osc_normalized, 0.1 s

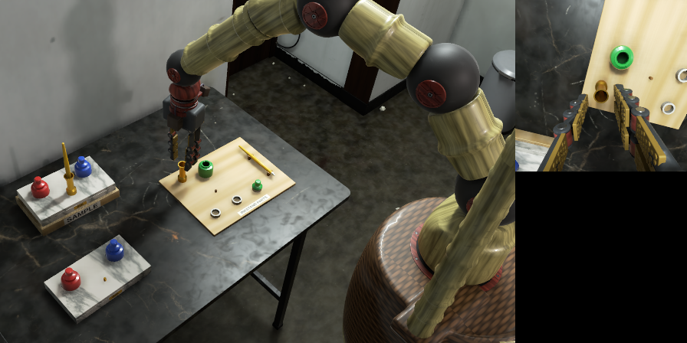R 691 200 846, 1 0 -100, -93 -36 -1, 38. Base. Camera -182 818 1899, 49 -50 -71, -63 -77 11

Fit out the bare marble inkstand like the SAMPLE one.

[0.009, 0.000, -0.085, 0.000, 0.000, 0.000, 0.42, 0.000, 0.000, 0.000]
